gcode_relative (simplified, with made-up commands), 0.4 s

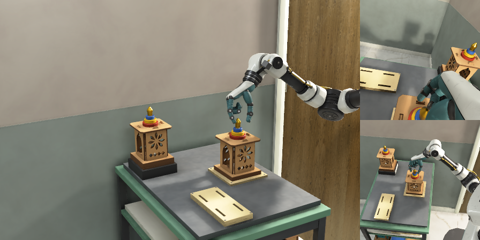R 515 -384 234, -4 40 -91, 100 9 0, 22, tips 15 21 124, 15 72 125, 6 43 74, -10 40 66, -22 38 59. Base. Camera 900 1167 748, -10 -95 -31, -99 12 -2

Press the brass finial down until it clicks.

G91 G1 X-1.0 Y2.1 Z-7.7 A-1.7 B0.0 C0.1 S21.8
